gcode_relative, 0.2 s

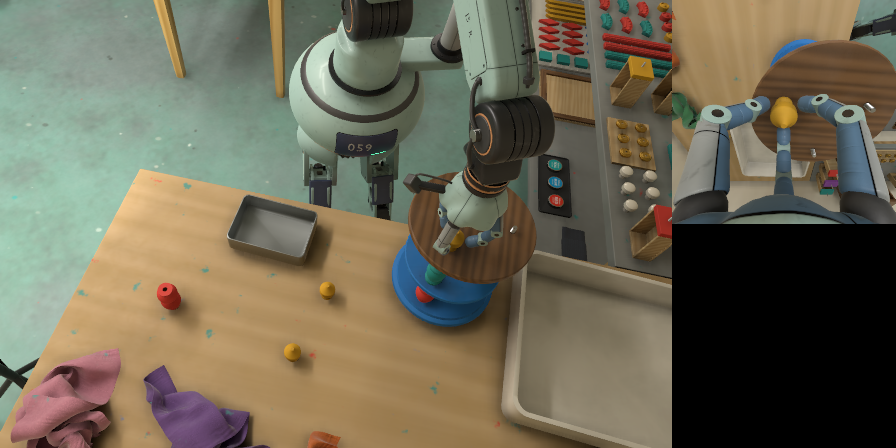R 462 54 284, 0 0 -100, -66 75 0, 37, tips 0 -27 147, 23 13 146, -23 13 146. Base. Camera 828 -226 962, -51 12 -85, 13 99 6

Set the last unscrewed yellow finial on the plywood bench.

G91 G1 X0.0 Y0.0 Z0.0 A0.0 B0.0 C-24.5 S39.0
M100 (middle) -0.8 1.1 0.1
